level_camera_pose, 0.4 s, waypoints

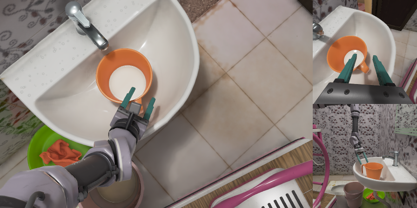R -37 822 138, 22 70 67, 88 15 -44, 50. Camera 1547, 0 99 14, 100 0 0
R491706285522570567588515456050

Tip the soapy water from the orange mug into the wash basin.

R491708286
